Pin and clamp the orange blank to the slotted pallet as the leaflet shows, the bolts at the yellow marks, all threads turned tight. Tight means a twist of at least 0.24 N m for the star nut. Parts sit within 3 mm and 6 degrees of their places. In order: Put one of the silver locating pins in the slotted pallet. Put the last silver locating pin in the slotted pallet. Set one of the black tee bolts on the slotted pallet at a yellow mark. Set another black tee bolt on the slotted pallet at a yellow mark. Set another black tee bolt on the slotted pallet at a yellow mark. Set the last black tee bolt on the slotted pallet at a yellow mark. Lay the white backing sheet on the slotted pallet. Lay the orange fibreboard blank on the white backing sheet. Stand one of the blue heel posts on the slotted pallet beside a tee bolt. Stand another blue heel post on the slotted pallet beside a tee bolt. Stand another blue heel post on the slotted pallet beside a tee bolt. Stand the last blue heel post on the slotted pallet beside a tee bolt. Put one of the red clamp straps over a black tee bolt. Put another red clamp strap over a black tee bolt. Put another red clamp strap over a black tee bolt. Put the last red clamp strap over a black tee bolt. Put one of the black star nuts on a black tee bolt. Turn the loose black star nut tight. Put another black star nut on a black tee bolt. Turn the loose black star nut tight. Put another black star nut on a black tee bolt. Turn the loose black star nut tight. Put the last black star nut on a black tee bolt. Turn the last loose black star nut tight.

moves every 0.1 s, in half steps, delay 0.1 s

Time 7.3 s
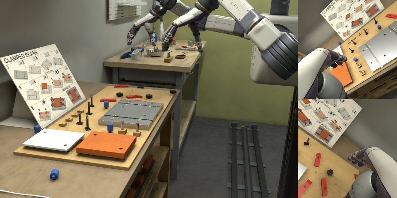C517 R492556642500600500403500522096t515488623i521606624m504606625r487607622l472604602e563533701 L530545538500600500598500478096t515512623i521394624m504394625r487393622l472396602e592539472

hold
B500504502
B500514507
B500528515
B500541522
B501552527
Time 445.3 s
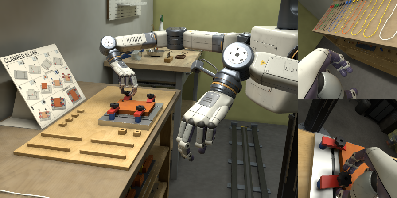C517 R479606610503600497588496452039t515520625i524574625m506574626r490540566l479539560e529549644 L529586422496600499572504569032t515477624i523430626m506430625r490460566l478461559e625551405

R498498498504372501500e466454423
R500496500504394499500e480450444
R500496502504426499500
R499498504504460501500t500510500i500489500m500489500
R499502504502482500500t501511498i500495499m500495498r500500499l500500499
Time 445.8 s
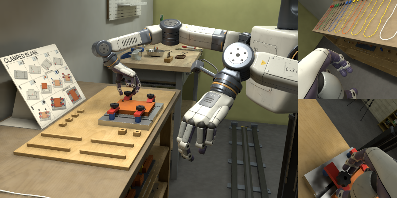C517 R479605610503600501595497530031t515524625i524569626m506569626r490540566l479539560e524541632 L530586422496600499572504569032t515477624i523430626m506430625r490460566l478461559e625551405

Rt500504500i500496500m500496500r500500501l501500500
Rt500507499i499496499m500496499r499500500
Rt502522494i498486497m500487496r500500498l500500498
R500500500t504537485i497479494m499480492r500500497l500500497
Rt505542480i497478492m499479490r500500497
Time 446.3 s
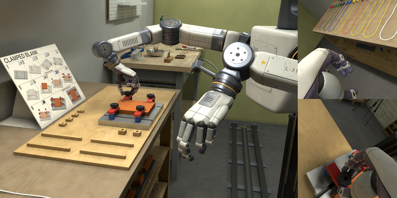C517 R479605610504600501595496531026t515526624i523567625m506567625r490540564l479539558e524541632 L530586422496600499572504569032t515477624i523430626m506430625r490460566l478461559e625551405

Rt505542480i497477492m499480491r500500497l501501497
Rt504534486i498480494m501484494r500500497
Rt504528490i499483495m501487495l501501498
Rt503525491m501488495r500500497l500500498
Rt503523493i498485496m500488496l500500498
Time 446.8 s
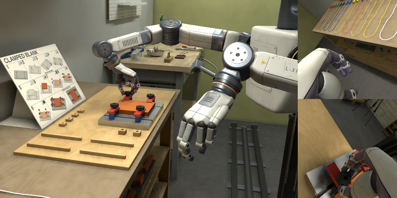C517 R479605610503600501595496531025t515527624i525568626m506566625r490540560l479540554e524541632 L530586422496600499572504569032t515477624i523430626m506430625r490460566l478461559e625551405

R500500502500508500500t502520494i497487496m500490496r500501497l500500498
R500500502500550500500t502519495i497488497m500491497l500501498
R498502502500594500500t503518495i498489497m500492497r500501498e509512523
R498502502500620500500t504520494m500491497r500501499
R500500502500624500500t504525492i498487496m500489496l500501499
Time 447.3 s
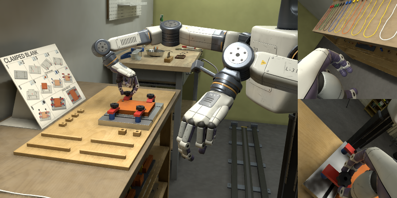C517 R478605610503600500597497477026t514526624i524567626m506566625r490541557l478541552e526543636 L530586422496600499572504569032t515477624i523430626m506430625r490460566l478461559e625550405

R499500504500624500500t504529489i497484495m500487495r499501499e549504589
R499500504498626502500t505532488i497483495m499486494r499501499
R502500502498626502500m499485494r499501499e580492608
R501500504498626502500i497482494r500501499
R503500503500626502500
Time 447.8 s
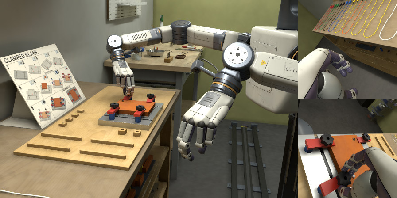C517 R478606611501600498526497403025t515527624i524568626m505566625r490542556l478542551e542543660 L530586422496600499572504569032t515477624i523430626m506430625r490460566l478461559e625551405

R503500503500622502500t505530489m500487495r500501500e598498584
R504500501498604502500t504529489i498483494
R502500500498588502500
R502502500500580502500t504527490i498484495m500488495e549490530
R502500500500578502500t504528490
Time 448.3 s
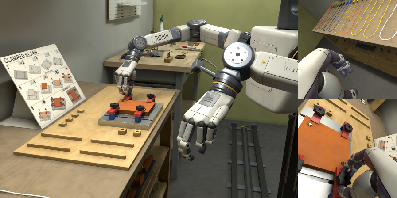C517 R479606611499600498441497419025t515527624i524568625m505566625r490543556l478542551e560542674 L530586422496600499572504569032t515477624i523430626m506430625r490460566l478461559e625551405

R504500499500572502500e524504514
R504502499500570500500i497483495e514518509
R502502498500572500500e505522505
R502500500500578500500
R500500498500584500500
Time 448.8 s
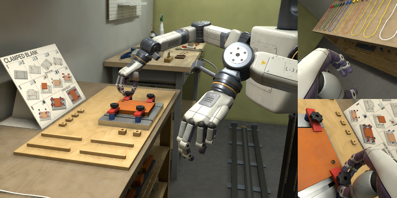C517 R479606611497600499405497470025t515527624i524568625m505566625r490543556l478542551e563545676 L530586422496600499572504569032t515477624i523430626m506430625r490460566l478461559e625551405

R500500498500590500500
R500502498502602500500
R500500498502616500500
R499500496502622498500
R499500496500616498500e410484416
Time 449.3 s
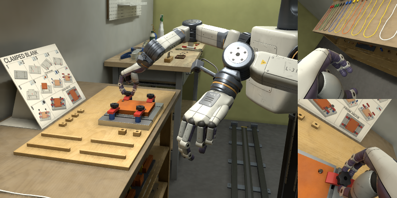C517 R480606611497600501418497557025t515527624i523568625m505566625r490543556l478542551e547542664 L530586422496600499572504569032t515477624i523430626m506430625r490460566l478461559e625551405

R501500496502588498500
R502500498502556498500t503520494i499488497m501492497
R502500500502526498500t501506499i500496499m500497499
Rt500499500i500501500m500501500
Rt500497500i499504500m499503500
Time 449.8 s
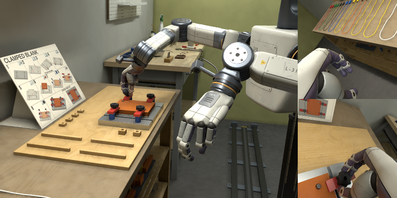C517 R480606611498600503451496587027t515525625i524568626m505567625r490543556l478542551e538541655 L530586422496600499572504569032t515477624i523430626m506430625r490460566l478461559e625550405

Rt500495500i499506500m500505500
Rt500493500i499507500m500508500r500500503l500500503
Rt500495500i500503500m501505500r500499504l501498505
Rt500498500r500496505l501497505
R500500500500490500500i501498500r500498506l501498504
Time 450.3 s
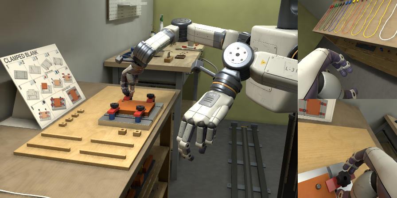C517 R480606610498600503451496587041t514519624i523575626m506574625r490542560l479540555e538541655 L530586422496600499572504569032t515477624i523430626m506430625r490460566l478461559e625550405

R498500500498448500500r500500504l500500503
R498500500498404500500t501501500i500499500r500501503l500500502e565504568
R500500502500380500500r500500502l500500502
R503500503500378500500
R502500502500386502500
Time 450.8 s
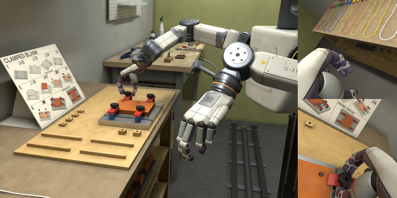C517 R479606610498600501405498530039t515519624i524574626m506574625r490541565l478539559e553543669 L530586422496600499572504569032t515477624i523430626m506430625r490460566l478461559e625550405

R500500502498396502500r500500501
R500500502498406502500
R500498502498416502500e533502518
R500500502498422502500
R497498503498426502500
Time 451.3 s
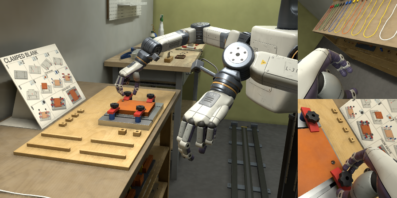C517 R480606611498600499412497452039t515520624i524574626m506574625r490541566l478539559e564546676 L530586422496600499572504569032t515477624i523430626m506430625r490460566l478461559e625550405

R497500503500426500500
R498500502500426502500
R498500500498424502500e467512482
R498500500500412500500e455528473 Le500500500
R498500500500398500500
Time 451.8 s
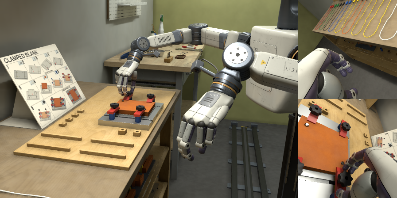C517 R479606611499600498461497408039t515520624i524574626m506574625r490541566l478539559e558548673 L530586422496600499572504569032t515477624i523430626m506430625r490460566l478461559e625551405

R498500500500386500500
R496500499500380500500
R497500497500376498500
R498500498500376498500e407494397
R498500498502374498500
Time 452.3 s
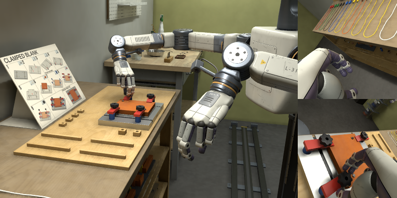C517 R479606611502600496559496420039t515520624i524574626m506574625r490541566l478539559e536552654 L529586422496600499572504569032t515477624i523430626m506430625r490460566l478461559e625550405

R498498498504374501500
R500500498504380501500e451476411 Le500498500
R498500498504386501500e465450427
R498498502504400501500e476444443 Le500502498
R500498502504426499500
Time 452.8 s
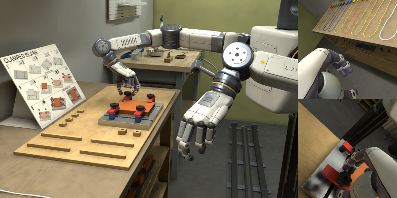C517 R479606610503600499600497507039t515520624i524574626m506574625r490541566l478539559e525544634 L529586422496600499572504569032t515477624i523430626m506430625r490460566l478461559e625550405

R502498502504454499500t500509500i500494500m500492500
R500500502502478500500t500511500m500489500
Rt500505500i500494500m500495500
Rt500502499i500498499m500499499
R500500500t501519494i499490497m500492496r500500498l501500499
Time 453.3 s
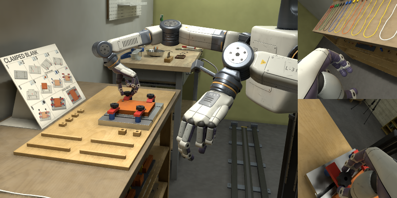C517 R479606610503600501596497528029t515525625i524569626m506568626r490541566l478539559e524542632 L530586422496600499572504569032t515477624i523430626m506430625r490460566l478461559e625550405

Rt504534487i498483495m500484494r500500497l501500497
Rt505542480i497478492m499480491
Rt505540481r500500497
Rt505540481m499480491r500500497l500500498
Rl500500498
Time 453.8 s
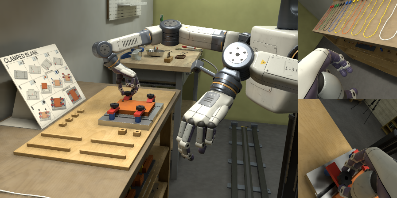C517 R479606610503600501596497528024t515528624i524568625m505567625r490540562l479540556e524542632 L530586422496600499572504569032t515477624i523430626m506430625r490460566l478461559e625550405

Rt505538483i497479493r500500497l500501498
Rt505535484i498480493m501482492l501501498
Rt504534486i498481494m501483493r500501497l500501498
Rt504533486l500501498
Rt503532487i497483495m499484494r500501498l500500498
R500500500500506500500t503530488i497484495m499485494r500501498l500501498e500494498
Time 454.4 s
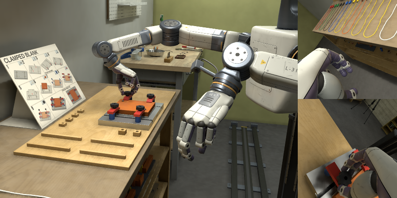C517 R479606610503600501596497528025t515528624i525568625m507567625r490541558l478541552e524542632 L530586422496600499572504569032t515477624i523430626m506430625r490460566l478461559e625550405

R500500502500544500500t503529489e503504507
R500500502500588500500t503528489m499486494r499501499
R499500504500614500500t504528490r499502499e522514548
R499500504500622500500i497485496
R501500504498626500500e549500589
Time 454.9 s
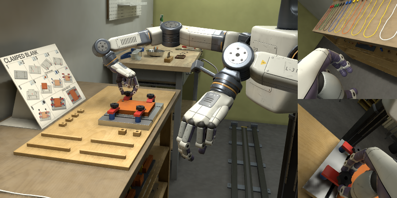C517 R478606610503600500595497468025t515528624i525568625m506567625r490543556l478542551e528544640 L529586422496600499572504569032t515477624i523430626m506430625r490460566l478461559e625550405

R503500503498624500500
R503500503498624500500
R502500500500624502500e591494605
R503500503500622502500
R504500501498620502500
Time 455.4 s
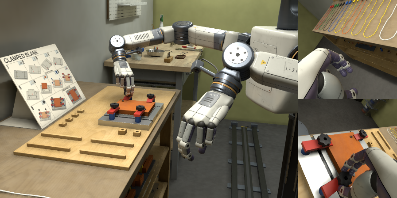C517 R479606611501600498506498400025t515527624i525568625m506567625r490543556l478542551e547543664 L529586422496600499572504569032t515477624i523430626m506430625r490460566l478461559e625550405

R504500501498608502500e580498561
R504500499500590502500
R502500498500580502500
R502500498500576502500
R502500498500574502500
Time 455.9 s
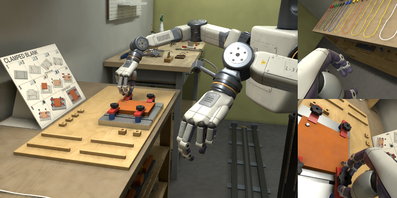C517 R479606611499600498437497422025t515527624i525568625m506567625r490543556l478542551e562543675 L530586422496600499572504569032t515477624i523430626m506430625r490460566l478461559e625550405

R504500499500570502500e516512510
R503500497500570500500e505522505
R500500498500578500500e494526501
R500500498500584500500t505528489i497484495m500487495e477524491
R500500498502580500500e467524482 Le500500498
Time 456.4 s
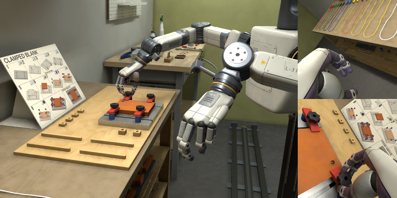C517 R479606611497600499403497476025t515527624i525568625m506567625r490543556l478542551e562547675 L529586422496600499572504569032t515477624i523430626m506430625r490460566l478461559e625550405

R500500498502564500500
R498500498500542500500t502519494i498489497m500491497
R500498498500522500500t500505499i500497499m500498499
Rt499499500i500502500m500502500
Rt500497500i500504500m500504500
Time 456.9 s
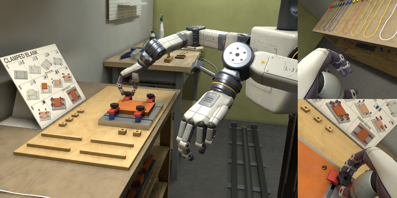C517 R479606611496600500401496517027t516526624i525568625m506567625r490543556l478542551e557549672 L529586422496600499572504569032t515477624i523430626m506430625r490460566l478461559e625550405

R500500500t500493500i500506500m500506500r500499501l500500501
Rt500493500i499506500m500507500r500498504l500498504
Rt499495500i499502500m500504500r500499503l500499503
Rt499499500m500501500r500498506l500499504
R500500500500488500500r500499504
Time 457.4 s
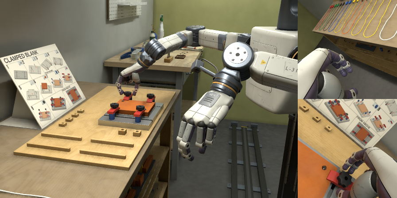C517 R479606610496600500401496517041t515519624i524575626m506575625r490542559l478541554e557549672 L530586422496600499572504569032t515477624i523430626m506430625r490460566l478461559e625550405

R500500500500456498500t500501500r500500504l501498504
R500502502500424498500r500501503
R500500502500412500500r500500502l501499503
R500500502498416502500r500500502
R498498502498422502500
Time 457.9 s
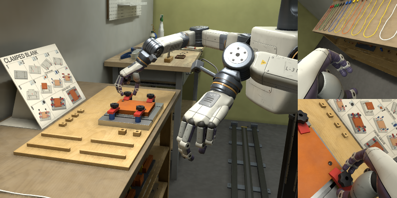C517 R480606611498600499408498461039t515520624i524574625m506574625r490541565l478539559e564550676 L530586422496600499572504569032t515477624i523430626m506430625r490460566l478461559e625550405

R498498502498422502500r500499501
R498498502498422502500
R500500502500422500500
R498500500500420500500
R498500500500408500500
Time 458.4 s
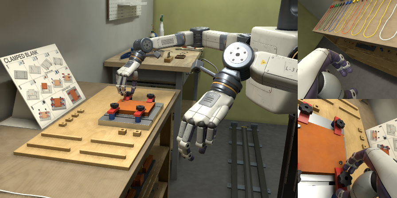C517 R479606611499600498447497415039t515520624i524574625m506574625r490540566l478539559e559551674 L530586422496600499572504569032t515477624i523430626m506430625r490460566l478461559e625550405

R498500500500398500500
R496500499500386500500
R497502497500380500500e405506415
R498502498500376500500 Le500498498
R498500498500376498500e413496394
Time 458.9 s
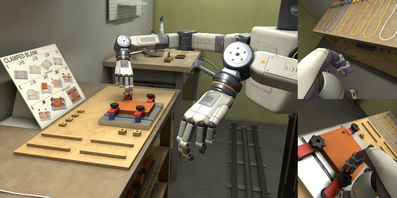C517 R479606611501600496538496408039t515520624i524574625m506574625r490540566l478539559e539554657 L529586422496600499572504569032t515477624i523430626m506430625r490460566l478461559e625549405

R498500498502382498500 Le500506498
R498498498504388501500e440484411
R500502498504394501500e458462425 Le500506500
R500496500504400501500e468440435
R500496500504408501500e477442448
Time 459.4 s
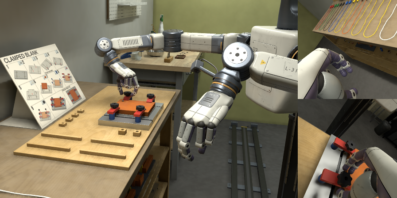C517 R479606610503600498598497480039t515520624i524574625m506574625r490540566l478539559e526547637 L529586422496600499572504569032t515477624i523430626m506430625r490460566l478461559e625550405

R500498500504426499500
R500500500502450498500t500504500i500495500m500496500e494480480
R500502502500474500500i500496500m500497500
R500500502500490500500t501516497i499492498m500493498r500500499l500500499
Rt500504500i500494500m500496500r500500501l500500501
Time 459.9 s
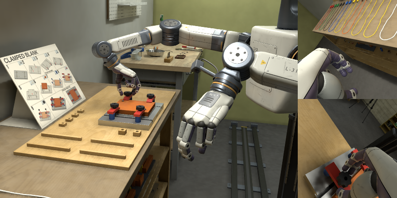C517 R479606610503600500596497528033t515523624i524570625m506571625r490540566l478539559e524542632 L529586422496600499572504569032t515477624i523430626m506430625r490460566l478461559e625550405

Rt500498500i501500500m500496500
Rt501507499i500496500m500498500r500501500l501500500
Rt503525492i498490497m500492497r500500497l501501498
Rt505540483i497482494m499485493
Rt505539482i497479493m499483493r500500497l501500497
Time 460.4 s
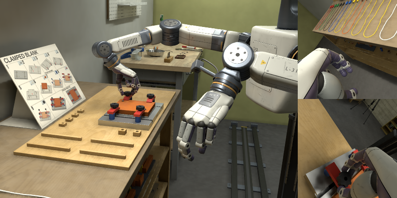C517 R479606610504600501596496528026t515527624i524569626m506568625r490540565l479539558e524542632 L530586422496600499572504569032t515477624i523430626m506430625r490460566l478461559e625550405

Rt505539482i498477492m499481492r500500497l501500498
Rr500500497l501500498
Ri497477492r500500497l500500498
Rt504537482r500500497l500500498
Rt504536484i496480493m500483493l500500498
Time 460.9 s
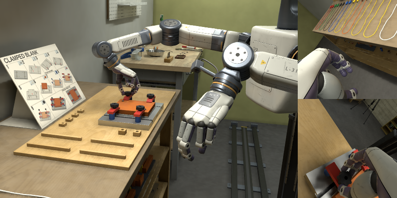C517 R479606610504600501596496528024t515529624i524568625m505567624r490540560l479540554e524542632 L530586422496600499572504569032t515477624i523430626m506430625r490460566l478461559e625550405

Rt504535485r500501497l500501498
Rt504534486m500484494l500501498
Ri497481494l500501498
Rt504534486r500501499
R500500502500530500500
R500500502500576502500
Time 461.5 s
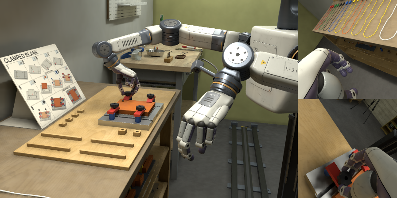C517 R479606610504600501598496522025t515528624i524569625m505567625r490541557l478541552e524542632 L530586422496600499572504569032t515477624i523430626m506430625r490460566l478461559e625550405

R500502502500610500500t504533487m500485494r499501499l500501499e514514538
R499502504500622500500
R499500504500624500500e543504582
R500500502498624500500
R502500502498624502500t504532487r500501500e573492605
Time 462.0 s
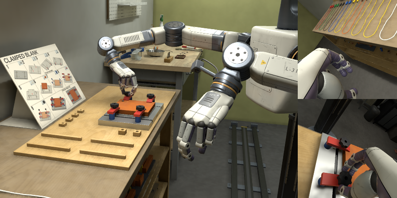C517 R478606611503600498569497428025t515528624i524569625m505567625r490542556l478542551e533545648 L530586422496600499572504569032t515477624i523430626m506430625r490460566l478461559e625551405

R502500502498624502500i497482494
R503500503500624502500
R503500503500622502500e597498588
R504500501498612502500
R502500498498594502500
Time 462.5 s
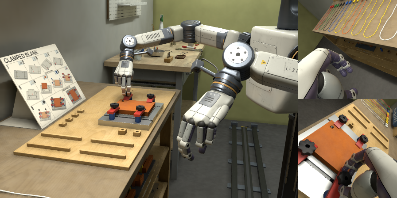C517 R479606611500600498473498404025t515528624i524569625m505567625r490543556l478542551e554543670 L530586422496600499572504569032t515477624i523430626m506430625r490460566l478461559e625550405

R502502500500584502500t504533486i498481494
R502502498500578502500e542492524
R502502498500574502500
R502502498500570500500e516508510
R502502498500570500500
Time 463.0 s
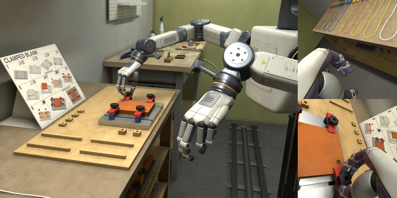C517 R479606611498600499419497442025t515528624i525568625m506567625r490543556l478542551e563543676 L530586422496600499572504569032t515477624i523430626m506430625r490460566l478461559e625551405

R500500500500576500500e496526501
R500500498500582502500t504532487
R500500500500584502500e469526485
R498500498500570502500
R498500500500550500500t504526490i497485495m500488495
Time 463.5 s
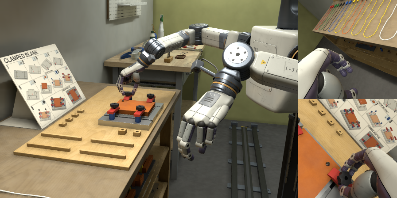C517 R480606611496600500400496504025t515528624i525568625m506567625r490543556l478542551e559548674 L530586422496600499572504569032t515477624i523430626m506430625r490460566l478461559e625550405

R498500500500528500500t501510498i499494499m500495499
Rt500499500i500501500m500501500
R500500500t500497500i500503500m500503500
Rt500496500i500505500m500505500
Rt500493500i500507500m500507500r500500503l500499501
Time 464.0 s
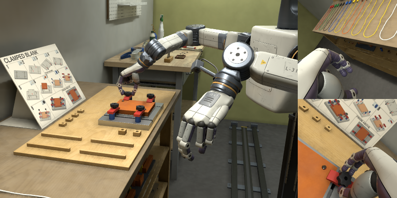C517 R480606611496600500401496517031t515525624i525571625m506570625r490543556l478542551e557548672 L530586422496600499572504569032t515477624i523430626m506430625r490460566l478461559e625550405

Ri499504500m500505500r500500504l501498505
Rt500496500i499500500m501501500r500499504l500498504
R500500500500496500500t500499500r500498506l501498506
R500500500500466498500r500499504
R500500500500432498500r500500502l501500504
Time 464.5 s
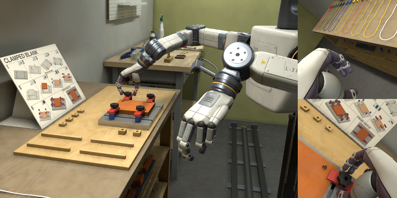C517 R480606610497600500400497509040t514519624i524574625m507574625r490541563l478539557e558548673 L530586422496600499572504569032t515477624i523430626m506430625r490460566l478461559e625550405

R500500502500412500500r500500502l501500502
R500500502500414502500
R500500502498420502500l500500501
R498500502498422502500r500499501
R496498501498424502500
